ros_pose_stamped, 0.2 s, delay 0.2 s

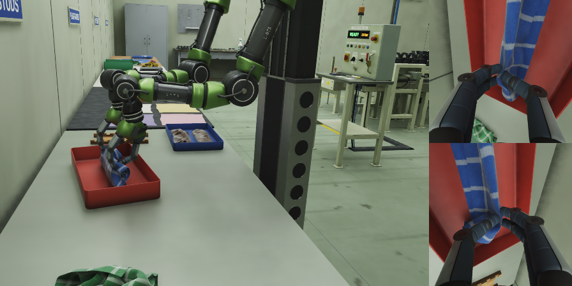R 578 -81 914, 46 0 -89, 89 0 46, 0, tips 0 -9 144, 12 7 147, -12 7 147. L 577 107 913, 45 0 -89, -89 0 -45, 0, tips 0 8 144, 12 -5 147, -12 -6 146. Base. Camera 778 1217 1316, -42 -86 -29, -91 42 4
right_pose: {position: {x: 0.5781, y: -0.0807, z: 0.9136}, orientation: {x: 0.687, y: 0.686, z: 0.168, w: 0.167}}
right_gripper: {position: 0.0000}
right_thumb: {thumb_x: 0.0000, thumb_y: -0.0091, thumb_z: 0.1443}
right_index: {index_x: 0.0115, index_y: 0.0067, index_z: 0.1468}
right_middle: {middle_x: -0.0115, middle_y: 0.0069, middle_z: 0.1473}
left_pose: {position: {x: 0.5769, y: 0.1069, z: 0.9134}, orientation: {x: -0.688, y: 0.687, z: -0.163, w: 0.166}}
left_gripper: {position: 0.0000}
left_thumb: {thumb_x: 0.0000, thumb_y: 0.0076, thumb_z: 0.1436}
left_index: {index_x: 0.0115, index_y: -0.0054, index_z: 0.1466}
left_middle: {middle_x: -0.0115, middle_y: -0.0063, middle_z: 0.1460}
base: {forward: 0.0000, left: 0.0000, turn_left: 0.000}

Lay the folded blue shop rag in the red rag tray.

right_pose: {position: {x: 0.6068, y: -0.0812, z: 0.8892}, orientation: {x: 0.694, y: 0.693, z: 0.140, w: 0.138}}
right_thumb: {thumb_x: 0.0000, thumb_y: 0.0121, thumb_z: 0.1336}
right_index: {index_x: 0.0115, index_y: -0.0113, index_z: 0.1381}
right_middle: {middle_x: -0.0115, middle_y: -0.0122, middle_z: 0.1375}
left_pose: {position: {x: 0.6057, y: 0.1068, z: 0.8886}, orientation: {x: -0.694, y: 0.693, z: -0.138, w: 0.137}}
left_thumb: {thumb_x: 0.0000, thumb_y: -0.0112, thumb_z: 0.1333}
left_index: {index_x: 0.0115, index_y: 0.0122, index_z: 0.1374}
left_middle: {middle_x: -0.0115, middle_y: 0.0097, middle_z: 0.1379}
base: {forward: 0.0000, left: 0.0001, turn_left: 0.000}
